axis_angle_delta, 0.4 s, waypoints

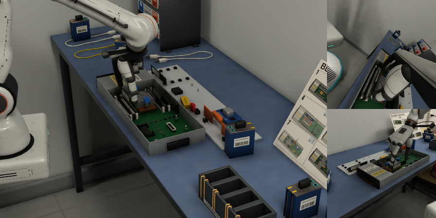R 461 121 963, 5 2 -100, -23 97 0, 72, tips 21 3 177, 21 130 178, 9 64 89, -15 60 80, -31 59 72. Base. Camera 286 -1494 1805, 16 86 -49, 98 -19 -2

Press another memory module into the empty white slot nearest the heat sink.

position: 0.2 -0.1 0.0; rotation: -0.40 0.92 0.00 2.1; gripper: 5.7; thumb: 0.1 2.0 0.1; index: 0.1 -1.9 0.1; middle: 0.0 0.0 0.0; ring: 0.0 0.0 0.0; little: 0.1 0.0 0.1
